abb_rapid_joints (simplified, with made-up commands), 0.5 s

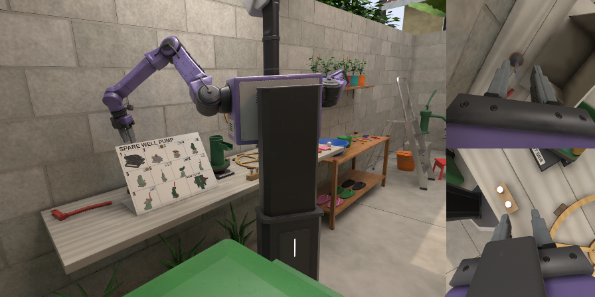R joints 107 46 54 122 -57 -46 -32, 380 -56 959, -10 49 -87, 98 21 0, 36. L joints 144 18 -64 99 67 -73 72, 331 609 1063, 22 -16 -96, -59 -80 0, 36. Torso joints 823. Base. Camera -929 364 1282, 96 -16 -23, -17 -98 -5
T_ROB_R: MoveAbsJ [107.3,45.8,54.3,121.8,-57.1,-46.2,-31.7], v10, fine, tool0;
T_ROB_R: g_MoveTo 36.5;
T_ROB_L: MoveAbsJ [144.0,18.4,-64.1,99.3,67.4,-72.6,72.0], v10, fine, tool0;
T_ROB_L: g_MoveTo 36.0;
Set_torso [822.6];
Set_base [0.0,0.0,0.0];

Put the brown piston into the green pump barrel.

T_ROB_R: MoveAbsJ [107.2,45.7,54.3,121.7,-57.0,-46.3,-31.8], v10, fine, tool0;
T_ROB_L: MoveAbsJ [143.3,20.1,-64.5,98.0,67.1,-72.0,71.1], v30, fine, tool0;
